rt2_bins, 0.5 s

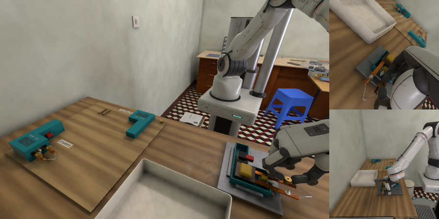R 510 298 44, 0 0 -100, 32 -95 0, 6, tips 26 46 155, 25 83 157, 9 63 98, -14 59 88, -31 57 79. Base. Camera 925 173 433, -71 -48 -51, -57 82 0

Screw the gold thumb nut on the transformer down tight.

0 128 128 128 128 128 128 255 114 134 128 139 123 128 128 128 128 128 128 128 128 128 128 128 128 128
